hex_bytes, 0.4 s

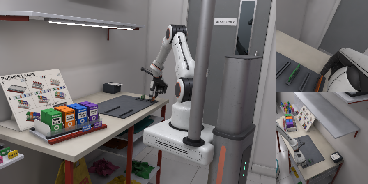R 144 465 1930, -17 98 9, 48 0 88, 40, tips 21 24 176, 22 109 178, 9 62 105, -14 57 94, -30 55 84. Base. Camera 513, 1 22 98, 100 -5 0

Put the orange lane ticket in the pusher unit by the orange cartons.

7FB806820800800800BD380C82F80C8007C7800800800800800800800800800800800800800
